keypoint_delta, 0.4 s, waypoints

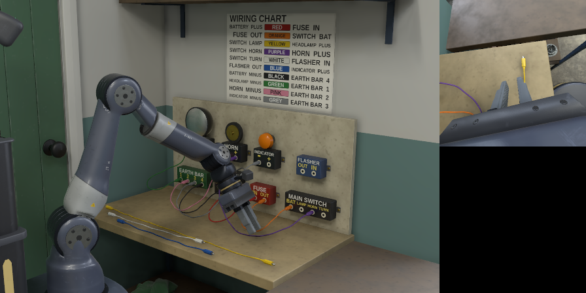R 94 572 1517, 48 84 -26, -49 1 -87, 22. Base. Camera 1432, 0 22 98, 100 0 0

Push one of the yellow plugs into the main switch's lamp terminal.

R520524470492499471478498481 B500500500
